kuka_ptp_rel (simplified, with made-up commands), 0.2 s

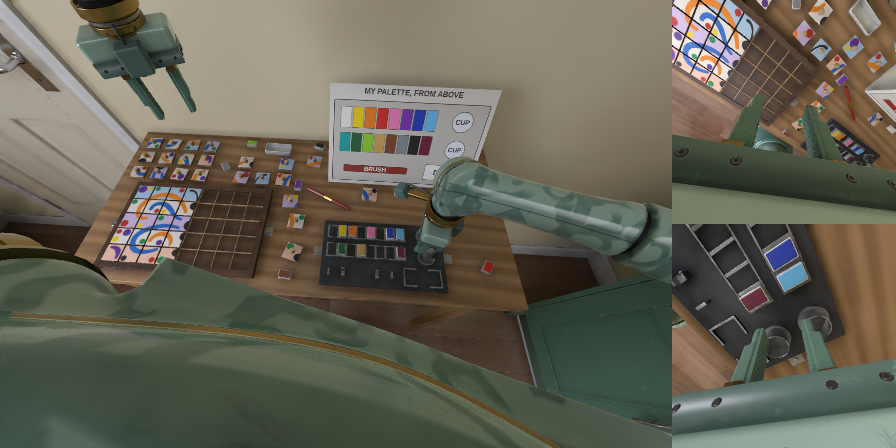R joints 73 29 -95 105 95 -96 19, 402 -94 63, 1 0 -100, 100 -2 1, 37. L joints 118 79 -104 112 -123 119 -147, 392 411 297, -1 0 -100, 65 -76 0, 44. Torso joints 366. Base. Camera 117 20 583, 44 15 -88, 31 -95 0

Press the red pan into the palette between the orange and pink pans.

R: PTP_REL {A1 -0.63, A2 9.67, A3 0.83, A4 3.87, A5 -1.31, A6 2.30, A7 -1.56}
